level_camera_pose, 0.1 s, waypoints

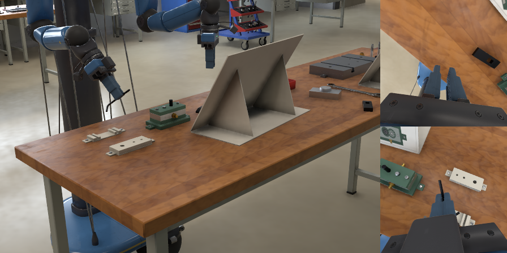R -234 443 1535, 57 76 -33, -30 -19 -94, 4. L 65 439 1899, 0 100 1, -23 1 -97, 16. Base. Camera 571, -1 34 94, 100 3 0
R441611634557576467470481406004 L516610725500600501477501403016 B500500500

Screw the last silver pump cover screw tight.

R434611633546582465516454412000
